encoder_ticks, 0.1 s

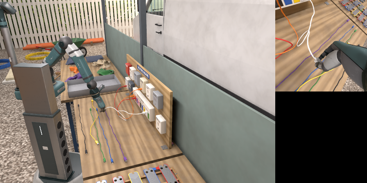R joints 98 38 118 8 45, 32 -464 114, 45 15 -88, -65 -63 -43, 3, tips 16 33 124, 16 58 125, 6 45 62. Torso joints 707. Base. Camera -1451 -1124 964, 89 22 -40, 22 -97 -4
3159,2483,3394,2142,2555,3,16,33,124,16,58,125,6,45,62,707,0,0,2048

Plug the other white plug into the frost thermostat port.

3101,2472,3438,2165,2696,0,17,48,119,18,43,119,6,44,63,707,0,0,2048
